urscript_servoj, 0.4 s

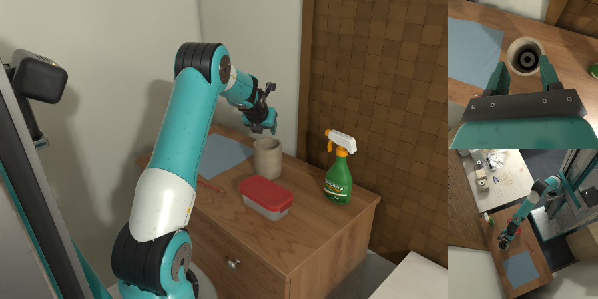R joints -27 40 90 0 9 0, 800 186 196, 59 30 -75, 45 -89 0, 53. Torso joints 760. Camera 71 -523 698, 54 68 -50, 76 -65 -7
servoj([-0.4640, 0.6894, 1.5697, -0.0018, 0.1644, -0.0037])
rq_move(112)
set_torso([0.760])

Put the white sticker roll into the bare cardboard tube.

servoj([-0.4599, 0.5183, 1.8174, -0.0095, 0.0917, -0.0017])
rq_move(0)
